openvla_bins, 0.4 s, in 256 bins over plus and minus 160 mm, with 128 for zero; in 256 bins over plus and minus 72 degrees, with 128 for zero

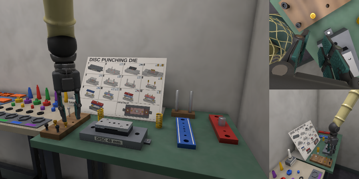R -222 83 577, 2 97 24, 90 -12 42, 31. Base. Camera 1114, 0 -97 -24

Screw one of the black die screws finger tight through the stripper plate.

99 131 128 127 67 113 71 128 128 128
